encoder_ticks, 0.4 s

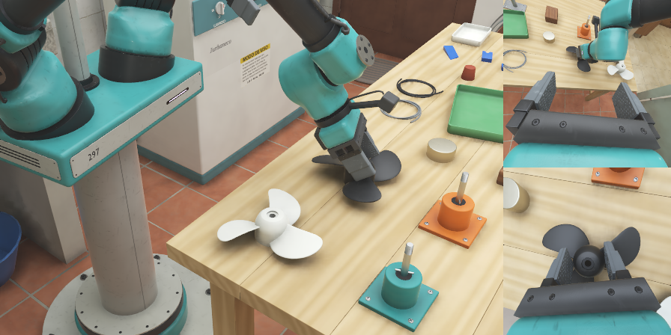R joints -16 51 97 92 -18 81, 662 -10 46, 56 13 -82, 23 -97 0, 52. L joints -37 12 147 41 -39 150, 422 79 252, 83 -29 -48, -26 -96 13, 94. Camera 895 -816 608, -41 71 -58, 87 50 -1
1860,2630,3152,3090,1844,2965,52,1629,2189,3717,2509,1604,3750,94

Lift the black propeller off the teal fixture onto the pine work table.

1860,2631,3153,3087,1844,2969,78,1629,2189,3717,2509,1604,3750,94
